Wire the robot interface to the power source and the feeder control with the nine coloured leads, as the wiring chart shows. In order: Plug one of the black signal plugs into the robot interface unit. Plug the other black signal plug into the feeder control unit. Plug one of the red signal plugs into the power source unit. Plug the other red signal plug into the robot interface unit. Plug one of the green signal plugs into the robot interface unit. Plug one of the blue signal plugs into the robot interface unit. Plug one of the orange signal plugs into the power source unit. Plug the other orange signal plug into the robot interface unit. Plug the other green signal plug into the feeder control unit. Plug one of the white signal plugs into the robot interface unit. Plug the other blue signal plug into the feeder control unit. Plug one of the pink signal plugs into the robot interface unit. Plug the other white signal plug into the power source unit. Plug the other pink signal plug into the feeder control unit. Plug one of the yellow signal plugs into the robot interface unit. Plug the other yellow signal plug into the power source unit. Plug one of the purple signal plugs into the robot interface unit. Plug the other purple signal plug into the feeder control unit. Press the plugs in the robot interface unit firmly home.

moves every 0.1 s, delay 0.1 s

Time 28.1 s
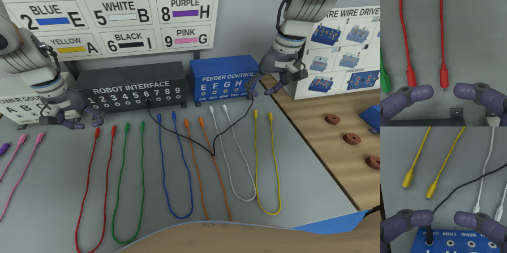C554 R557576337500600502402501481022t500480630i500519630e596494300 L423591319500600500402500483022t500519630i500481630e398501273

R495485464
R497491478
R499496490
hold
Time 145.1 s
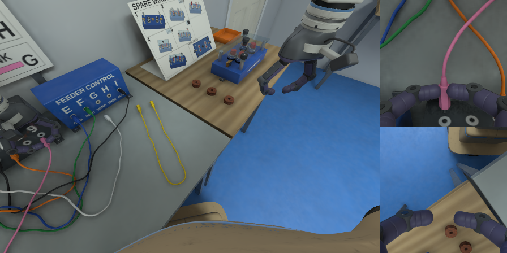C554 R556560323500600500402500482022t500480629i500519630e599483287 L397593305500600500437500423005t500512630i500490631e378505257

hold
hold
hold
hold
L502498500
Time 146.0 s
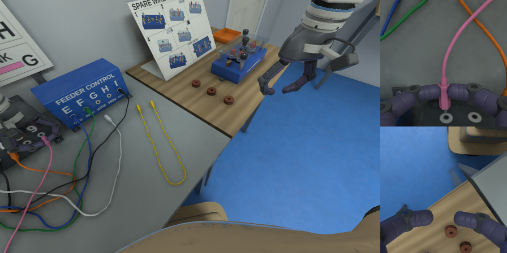C554 R556560323500600500402500482022t500480629i500519630e599483287 L396593306500600500437500423005t500512630i500490631e378506257

hold
L497498500
L494498502
L493499504
L493499505
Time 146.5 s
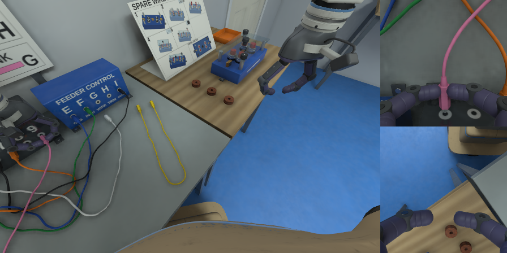C554 R556560323500600500402500482022t500480629i500519630e599483287 L394593307500600500437500422005t500512630i500490631e378506258

L492498506
L491498506
hold
L495499504
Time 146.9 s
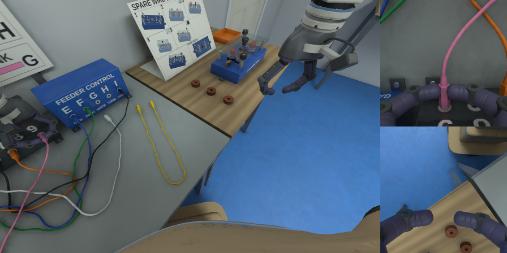C553 R556560323500600500402500482022t500480629i500519630e598483288 L392593309500600500437500423005t500511630i500489631e378506259

hold
hold
L499498500t500486491i500522485
L501498499t500495497i500508496
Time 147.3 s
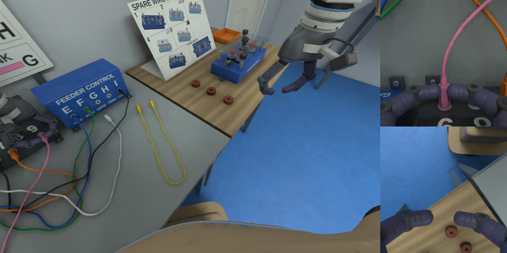C553 R556560323500600500402500482022t500480629i500519630e598483288 L392593309500600500437500423005t500511630i500490631e378507260

L501498498t500501500i500499500
L501496498t500503500i500497500
L505485496t500505500i500495500
L511475496t500508500i500492500
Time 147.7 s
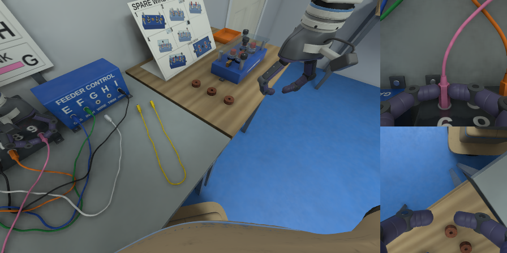C554 R556560323500600500402500482022t500480629i500519630e599483287 L392592309500600500437500422009t500514630i500488631e379506258

L523476505500501500500t500505500e517484509
L533484519i500496500
L537492529
L536497533500501500500
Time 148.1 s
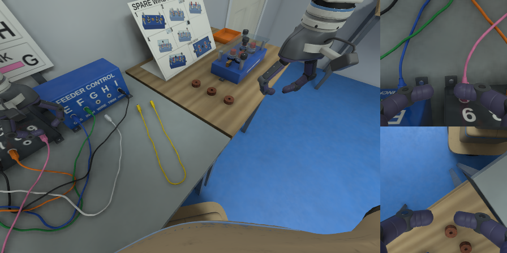C554 R556560323500600500402500482022t500480629i500519630e599483288 L402584314500600501436500423022t500520630i500481631e384501261

L536499534
L536499534500501500500
L535499534
L533502532501501500500
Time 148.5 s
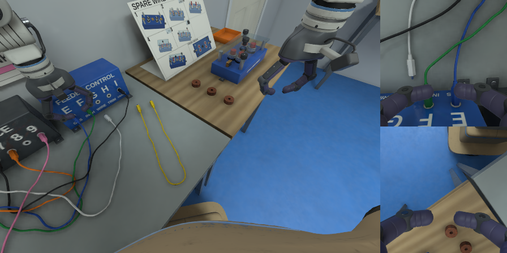C554 R556560322500600500402500482022t500480629i500519630e599483287 L417584328500600499435499424022t500520630i500481631e400501275

L524512523
L514520513501501500500
L504516504
hold
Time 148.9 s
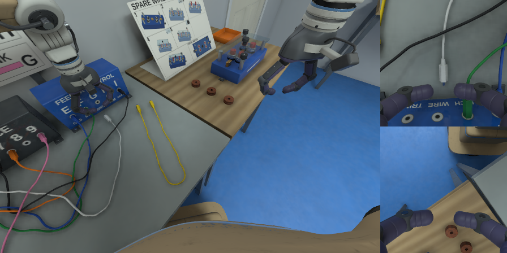C554 R556560322500600500402500482022t500480629i500519630e599483287 L426590337500600499434499425022t500520630i500481631e413507284

L499499498
hold
hold
hold
L499499498
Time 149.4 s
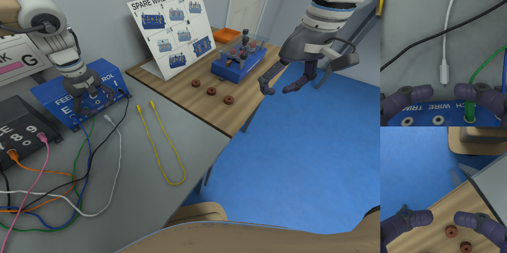C554 R556560322500600500402500482022t500480629i500519630e599483287 L426591337500600500434500425022t500520630i500481631e413508284

hold
L499499498
hold
hold
L502514496500501500500
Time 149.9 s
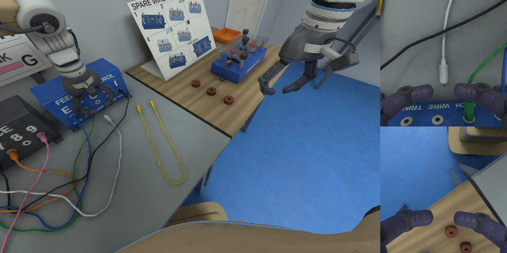C554 R556560322500600500402500482022t500480629i500519630e599483287 L426591337500600500434500425022t500520630i500481631e412508284

L504528494e496515505
L503531495e496516505
L501524498e498513504
L500514498
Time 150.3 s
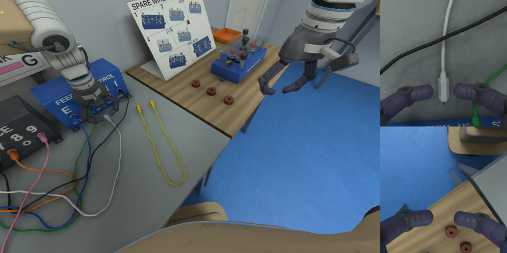C554 R556560322500600500402500482022t500480629i500519630e599483287 L427601336500600500434499425022t500519630i500481631e411512286

hold
L500500499501501499500
hold
L499499499
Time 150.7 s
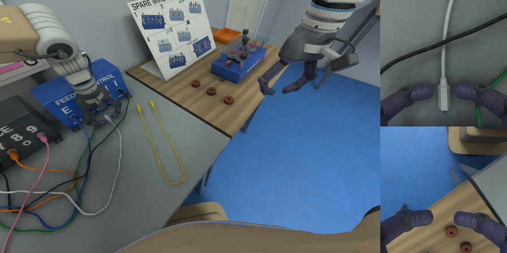C554 R556560322500600500402500482022t500480629i500519630e599483287 L427603336500600500433500426022t500519630i500481631e410514286

L499499499500500500500t500494500i500505500
hold
Lt500494500i500505500
Li500506500
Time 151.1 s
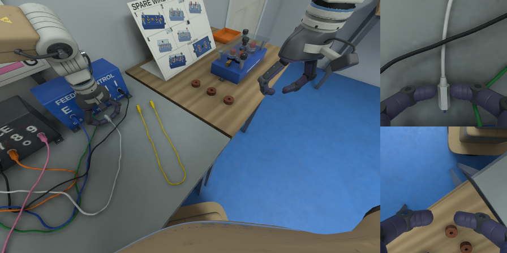C554 R556560322500600500402500482022t500480629i500519630e599483287 L427603336500600500433500426013t500515630i500485631e410514286

Lt500497500i500505500
Lt500502500i500502499
L500497498t500497498i500507496
L504488495
L508475491
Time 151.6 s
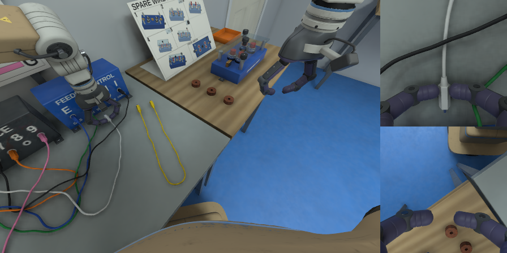C554 R556560322500600500402500482022t500480629i500519630e599483287 L427603336500600500433500426009t500514630i500489630e410514286

L512463487501503499500
L512459483501506499500t500496498i500506497
L498465476501507498500t500495498i500507497
L480477470500508498500t500495497i500508496
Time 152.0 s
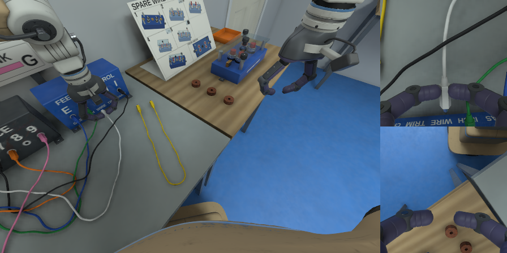C554 R556560322500600500402500482022t500480629i500519630e599483287 L431590332501600502430502428007t500513630i500490630e408505282

L468489465500508498500
L464495462500508498500t500493496i500510494e458494467
L464499461501508498500e460498465
L465499461501508498500i500512494e462502463
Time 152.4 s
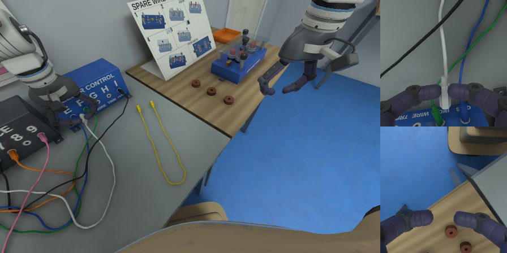C554 R556560322500600500402500482022t500480629i500519630e599483287 L421584318503600503423505437007t500513630i500489630e393500269

L465499461500508498500t500492495i500513493e465506462
L465499461500508498500e469508461
L463499461500508499500t500491494i500514491
L465499463501508499500
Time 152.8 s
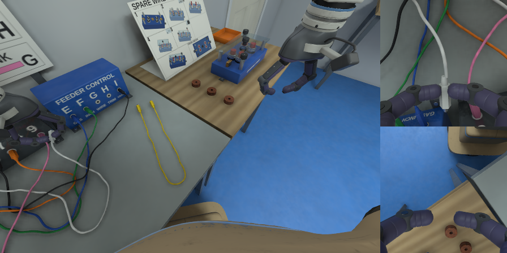C554 R556560323500600500402500482022t500480629i500519630e599483287 L406584302507600505416509447006t500513630i500490631e377502252

L469499466500506499500t500490494i500515490
L475499471
L486499483t500489493i500517489
hold
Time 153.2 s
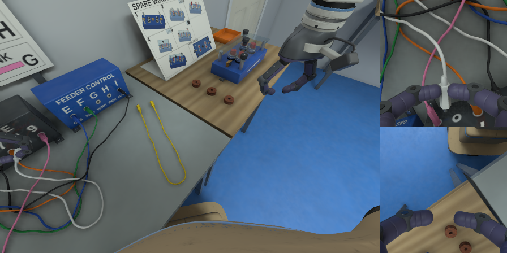C554 R556560323500600500402500482022t500480629i500519630e599483288 L393584289510599506412511454006t500512630i500490631e367509236

Lt500488492i500518488
hold
Lt500487492i500519487
Lt500487491i500520486
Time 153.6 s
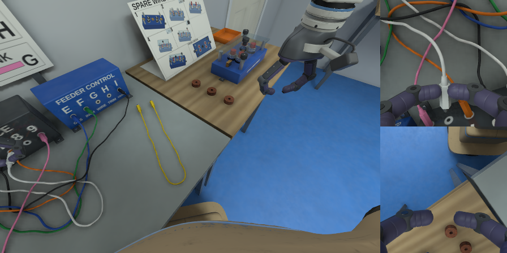C554 R556560323500600500402500482022t500480629i500519630e599483288 L392585287509599505412510454006t500512630i500490630e367509235

hold
L501497500t500486490i500521485
hold
Lt500485490i500522484
Lt500485489i500523483
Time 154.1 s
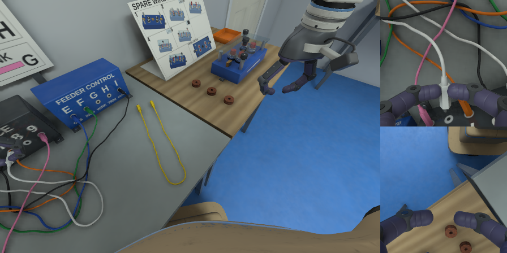C554 R556560323500600500402500482022t500480629i500519630e599483288 L392584288509599505412510453006t500512630i500490630e367509235

hold
Lt500484488i500524481 B499502502
B497510510
Lt500483487i500525480 B494522522
B491533534
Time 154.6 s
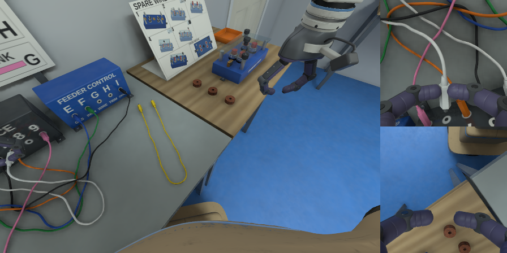C554 R556560323500600500402500482022t500480629i500519630e598483287 L392584287509600504412510453006t500512630i500490630e366509234

Lt500482487i500527479 B488542544
B485550552
B483556557
B482558560
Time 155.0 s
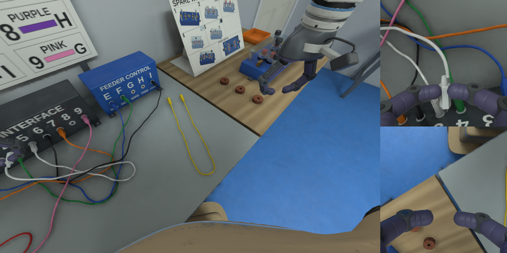C554 R556560322500600500402500482022t500480629i500519630e598483287 L392584287509600504412510453006t500512630i500490631e366509234

B482556558
B483554555
B485548549
B489539540
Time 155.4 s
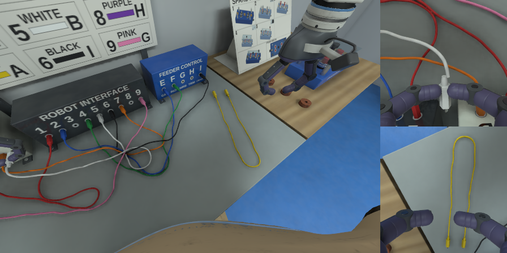C554 R556560322500600500402500482022t500480629i500519630e599483287 L392584288509599505412510453006t500512630i500490631e367509235

B492530531
B495518519
hold
hold
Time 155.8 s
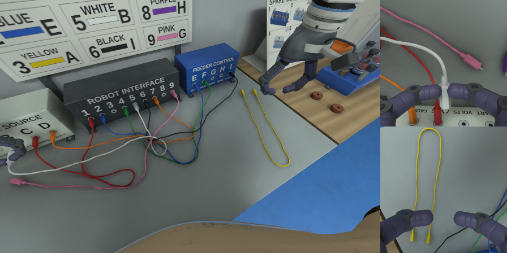C553 R557560323501600500402501482022t500480629i500519630e600483288 L393584288509599505412510453006t500512630i500490631e368509235

hold
hold
hold
hold
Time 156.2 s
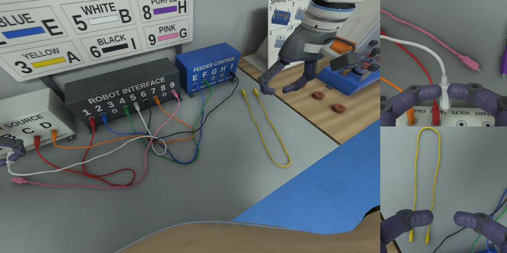C554 R556560323500600500402500482022t500480629i500519630e599483287 L392584288509600505412510453006t500512630i500490631e367509235

hold
hold
L499500499
L491506499
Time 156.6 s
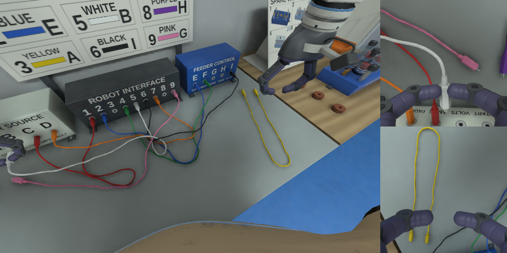C554 R556560323500600500402500482022t500480629i500519630e599483288 L392584288509599505412510453006t500512630i500490631e367509235

L482513501
L479516511
L481516520
L486512521
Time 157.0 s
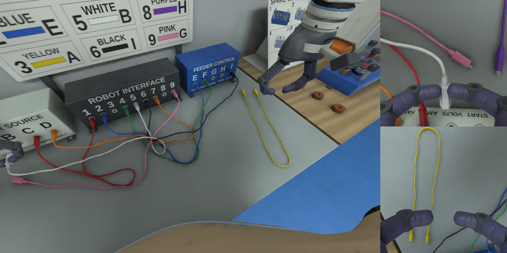C554 R556560323500600500402500482022t500480629i500519630e599483288 L386589290510599504412510453006t500512631i500490631e366512235

L492506515
L497501507
hold
hold
